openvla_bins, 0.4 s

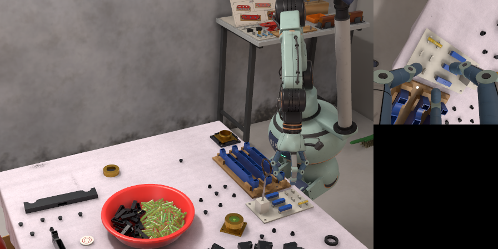R 334 171 1748, 0 99 17, -87 8 -48, 51, tips 0 -33 147, 29 16 147, -29 17 147. Base. Camera 1068, 1 -88 -48

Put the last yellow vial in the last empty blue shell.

156 156 105 112 64 92 90 128 128 128 128 128 128 128 128 128 128 128 128
